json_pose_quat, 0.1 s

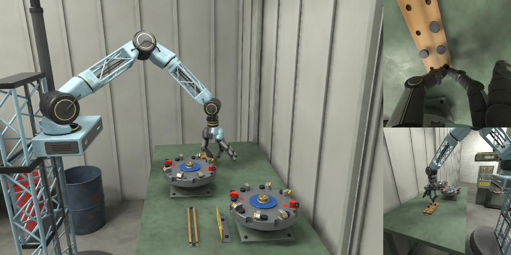R 752 222 913, 1 0 -100, 97 -26 1, 0, tips 0 -12 176, 30 113 166, 0 10 179, -30 115 165. Base. Camera 631 -1371 1595, 0 95 -31, 100 -1 -3
{"arm": {"position": [0.752, 0.222, 0.913], "rotation": [0.002, 0.794, 0.608, 0.004], "gripper": 0.000, "thumb": [0.000, -0.012, 0.176], "index": [0.030, 0.113, 0.166], "middle": [0.000, 0.010, 0.179], "ring": [-0.030, 0.115, 0.165]}, "base": [0.000, 0.000, 0.000]}

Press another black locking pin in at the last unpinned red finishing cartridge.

{"arm": {"position": [0.752, 0.218, 0.955], "thumb": [0.000, 0.005, 0.167], "index": [0.030, 0.108, 0.169], "middle": [0.000, -0.018, 0.163], "ring": [-0.030, 0.107, 0.170]}}
